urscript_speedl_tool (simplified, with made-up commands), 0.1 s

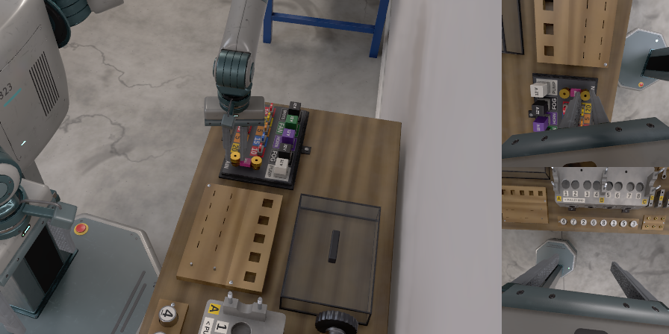R -301 769 415, 0 100 0, -32 0 -95, 128. L -34 1049 906, -1 100 0, -100 -1 -2, 22. Camera 1085, 0 77 64, 100 0 0

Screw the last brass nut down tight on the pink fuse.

right: speedl(in_tool([0.000, 0.000, 0.000, 0.00, 0.00, 0.00]), a=5)
right: rq_move(0)
left: speedl(in_tool([0.000, 0.000, 0.000, 0.00, -0.04, 0.07]), a=5)
left: rq_move(181)
